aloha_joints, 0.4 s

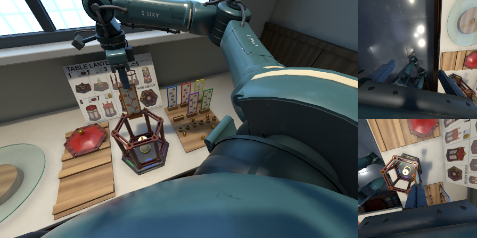R joints 102 50 -91 96 -81 97 -16, 478 -250 1101, 0 1 -100, 89 -46 0, 3. L joints 146 77 -111 122 -61 112 -87, 299 332 1200, -1 0 -100, 70 -71 0, 110. Torso joints 446. Base. Head -49 48. Camera 81 -60 1373, 44 -51 -74, -76 -66 0
[2.543, 1.348, -1.938, 2.136, -1.061, 1.947, -1.516, 1.00, 1.779, 0.873, -1.580, 1.675, -1.415, 1.701, -0.276, 0.03, 0.446, 0.000, 0.000, 0.000, -0.856, 0.832]

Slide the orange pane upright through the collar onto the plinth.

[2.543, 1.349, -1.938, 2.136, -1.061, 1.948, -1.516, 1.00, 1.656, 0.897, -1.653, 1.727, -1.522, 1.543, -0.262, 0.00, 0.446, 0.000, 0.000, 0.000, -0.855, 0.832]
